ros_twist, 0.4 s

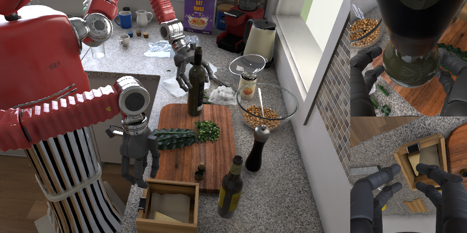R 543 84 207, 20 -7 -98, -44 89 -15, 24, tips 18 -20 147, 18 20 147, -18 20 147, -18 -20 147. L 282 518 183, 76 -3 -65, -4 -100 -1, 88, tips 18 52 147, 18 -52 146, -18 -52 146, -18 52 147. Camera 955 -147 820, -59 48 -65, 63 78 1

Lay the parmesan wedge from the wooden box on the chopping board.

right_twist: {linear: {x: 0.000, y: 0.000, z: 0.000}, angular: {x: 0.00, y: 0.00, z: 0.00}}
right_gripper: {position: 0.024}
right_thumb: {thumb_x: 0.000, thumb_y: 0.000, thumb_z: 0.000}
right_index: {index_x: 0.000, index_y: 0.000, index_z: 0.000}
right_middle: {middle_x: 0.000, middle_y: 0.000, middle_z: 0.000}
right_ring: {ring_x: 0.000, ring_y: 0.000, ring_z: 0.000}
left_twist: {linear: {x: 0.000, y: 0.001, z: 0.001}, angular: {x: 0.00, y: 0.00, z: 0.00}}
left_gripper: {position: 0.088}
left_thumb: {thumb_x: 0.000, thumb_y: 0.000, thumb_z: 0.000}
left_index: {index_x: 0.000, index_y: 0.000, index_z: 0.000}
left_middle: {middle_x: 0.000, middle_y: 0.000, middle_z: 0.000}
left_ring: {ring_x: 0.000, ring_y: 0.000, ring_z: 0.000}
